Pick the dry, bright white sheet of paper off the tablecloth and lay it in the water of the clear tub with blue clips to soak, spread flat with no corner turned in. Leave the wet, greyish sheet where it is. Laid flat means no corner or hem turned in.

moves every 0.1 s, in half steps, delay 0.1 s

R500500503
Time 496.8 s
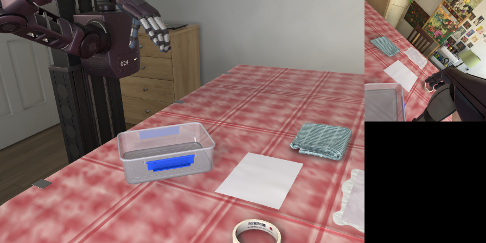C523 R481533448500600500585500448081t513490603i518589604m503590605r489590602l476588586e397509461

Rt500499500i500502500
R501498501t500493497i500508496m500505498r500502499
R501498501t499487493i500512493m500512493r500508496l500504497
Rt500483489i500517489m500514491r500512493l499510493
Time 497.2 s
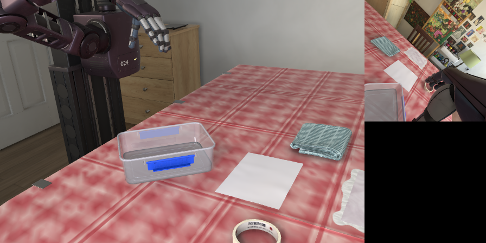C523 R481532447500600500585500448081t512486602i518592603m503592604r489591602l476588586e397509461

Rt499486489i500516487m500513490r500518488l498515486
Rt499491492i500512490m500510492r500513490l498513488
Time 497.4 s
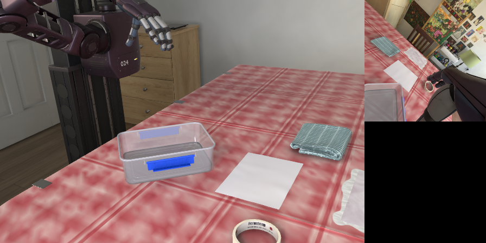C523 R481533448500600500585500448081t512475595i518601598m503602598r489599597l476593582e397509461

Ri500506493m500507494r500509493l499508492
Rt500498498
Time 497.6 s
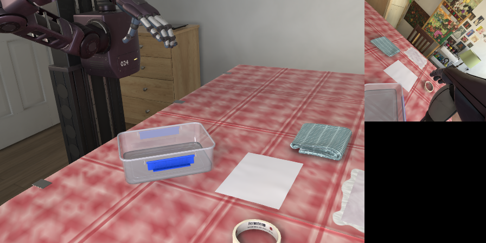C523 R481533447500600500585500448081t511470590i518609591m503608593r489609590l475601575e397509461

Rt502499499i500501499l499503496
R510504498r500500499l499503496
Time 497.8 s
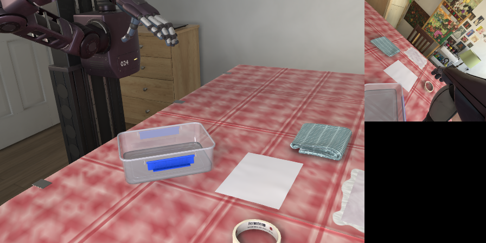C523 R481533447500600500585500448081t511469589i518610590m503610591r489611588l475603573e397509461

R524514495e517506491
R545528488e537510485
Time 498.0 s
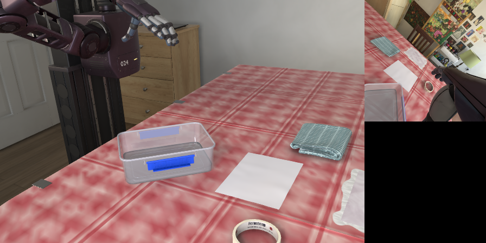C523 R482533447500600500585500447081t513469589i518610590m503611591r489611588l474604571e398509461

R566540481e552508484
R582550476499500499500l500501499e565498488
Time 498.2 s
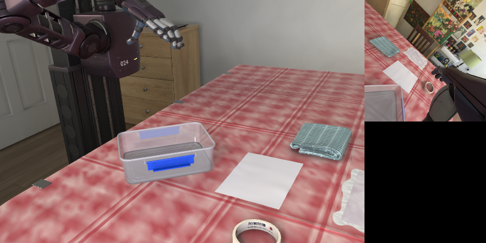C523 R487536446500600500585500448081t513468589i518610590m503611591r489611588l474605570e404510459

R592554475e572496489
R593556473e578506489
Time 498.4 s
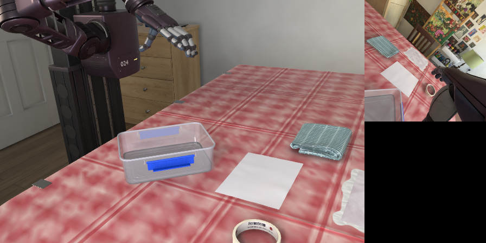C523 R495541443500600500585500448081t513468589i518610590m503611591r489611588l474605570e411509458

R593556473
R592558472497498497500
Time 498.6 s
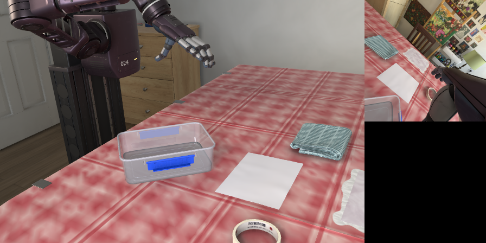C523 R504547440500600500585500448081t513468589i518610590m503611591r489611588l474605570e420510457

R593556473
R593556473499500496500
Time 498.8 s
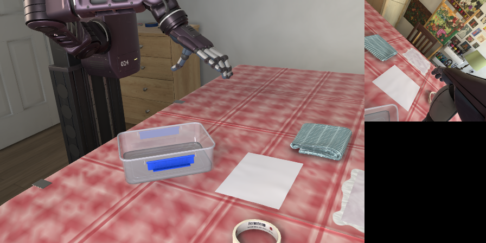C523 R514553437500600500586500448081t513468589i518610590m503611591r489611588l474605570e429512458

R593554473
R587558474497500497500
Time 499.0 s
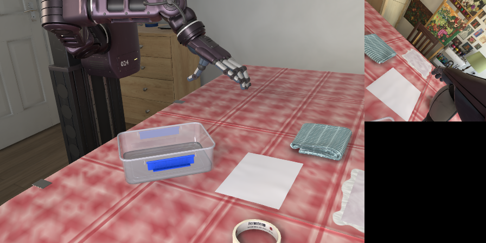C523 R523559434501600500586499448081t513468589i518610590m503611591r489611588l474605569e439515458

R582562476
R569566481e577544522
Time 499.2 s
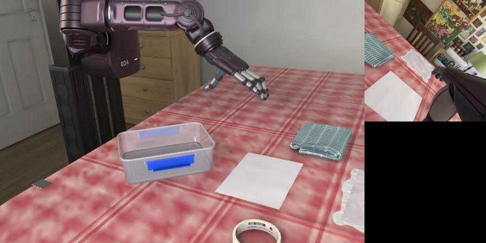C523 R532565432501600500586499448081t513468589i518610590m503611591r489611588l474605569e448519460

R556570485e565546522
R539572488497500497500e550548515
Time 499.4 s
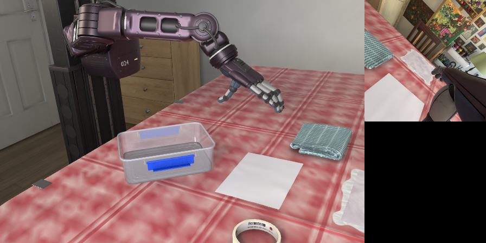C523 R538572430501600499586499449081t513468589i518610590m503611591r489611588l474605569e455524462

R527574493e534548511
R516570496
